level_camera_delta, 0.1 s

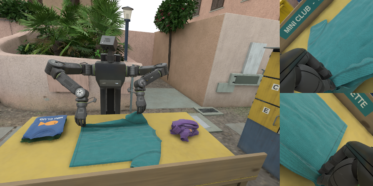R -323 502 759, -3 99 12, 21 12 -97, 0, tips 12 31 105, 18 42 105, 4 44 105, -11 38 102, -23 40 92. L 21 437 855, -3 99 12, -20 -12 97, 0, tips 13 -34 105, 18 -44 106, 3 -40 106, -10 -38 103, -23 -40 92. Base. Camera 1329, 2 32 95, 100 -7 0

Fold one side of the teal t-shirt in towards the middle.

R501497493504500500500t508544470i497475486m500486492r500500500l500500500 L506494474504500501500t507456468i497527484m502514491r500500500l500500500 B500500500
